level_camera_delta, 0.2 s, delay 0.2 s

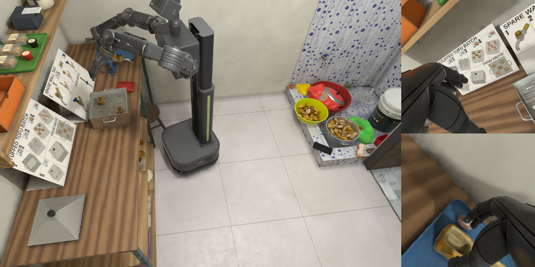R -783 1216 1781, -1 100 0, -23 -1 97, 54, tips 12 6 105, 20 72 106, 5 73 105, -8 34 55, -18 32 50. L -476 829 993, 0 100 0, 91 0 42, 81, tips 13 10 103, 18 -89 104, 3 -90 105, -11 -90 102, -24 -88 86. Base. Camera 1266, 0 80 60, 100 0 0

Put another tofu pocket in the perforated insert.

R500521501500501500500i501500500m500500500r500500500l500500500 B500500500
